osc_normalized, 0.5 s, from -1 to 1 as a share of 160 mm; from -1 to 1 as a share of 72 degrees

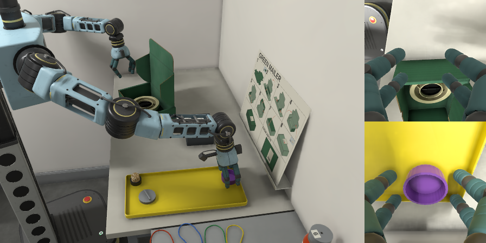R 557 -540 809, 16 -6 -98, 34 94 0, 68, tips 19 -42 131, 19 42 131, -19 42 131, -19 -42 132. L 465 197 905, 7 -11 -99, 100 -2 7, 47, tips 18 31 131, 19 -32 131, -19 -32 131, -19 31 131. Base. Camera 31 -1159 1615, 39 71 -59, 87 -49 -1

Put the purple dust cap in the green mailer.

[-0.003, 0.002, -0.014, 0.000, 0.000, 0.000, 0.12, 0.000, 0.077, 0.000, 0.000, -0.077, 0.000, 0.000, -0.077, 0.000, 0.000, 0.071, 0.000, 0.000, 0.000, 0.000, 0.000, 0.000, 0.000, 0.15, 0.000, 0.000, 0.000, 0.000, 0.000, 0.000, 0.000, 0.000, 0.000, 0.000, 0.000, 0.000, 0.000, 0.000, 0.000]
